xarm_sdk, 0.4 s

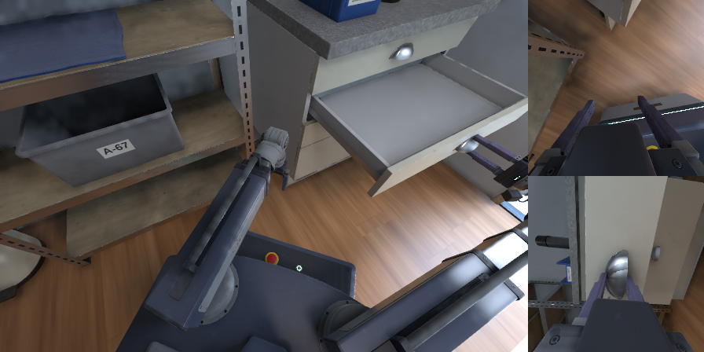R 622 -437 578, 70 71 -5, -3 -3 -100, 33. L 455 121 352, -1 0 -100, -12 -99 0, 80. Camera 28 21 1040, 54 17 -83, 30 -95 0
right.set_servo_cartesian([621.5, -437.2, 578.4, -92.6, 0.0, -44.5])
right.set_gripper_position(356)
left.set_servo_cartesian([454.5, 120.9, 351.8, -179.9, 0.4, -7.1])
left.set_gripper_position(850)

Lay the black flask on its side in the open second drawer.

right.set_servo_cartesian([621.2, -438.3, 578.9, -92.6, 0.1, -45.0])
right.set_gripper_position(544)
left.set_servo_cartesian([454.7, 120.9, 351.4, -179.9, 0.4, -7.1])
